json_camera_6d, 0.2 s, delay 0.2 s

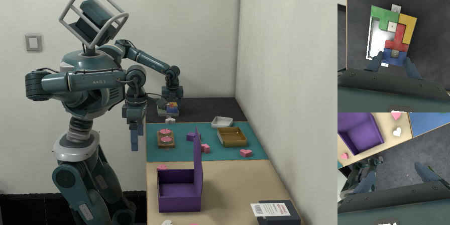R -100 85 1539, 0 93 35, -9 35 -93, 110. L 17 -26 2559, -1 84 54, 100 -2 5, 58. Base. Camera 929, 0 -93 -36
{"right": {"position": [-0.100, 0.085, 1.539], "rotation": [0.996, 0.032, -0.080, -0.086, 0.353, -0.931], "gripper": 0.110}, "left": {"position": [0.017, -0.026, 2.559], "rotation": [-0.052, -0.543, 0.838, 0.999, -0.016, 0.052], "gripper": 0.058}, "base": [0.000, 0.000, 0.000]}

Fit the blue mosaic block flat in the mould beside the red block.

{"right": {"position": [-0.100, 0.085, 1.539], "rotation": [0.996, 0.032, -0.081, -0.087, 0.354, -0.931], "gripper": 0.110}, "left": {"position": [0.018, -0.021, 2.561], "rotation": [-0.052, -0.543, 0.838, 0.999, -0.017, 0.051], "gripper": 0.049}, "base": [0.000, 0.000, 0.000]}
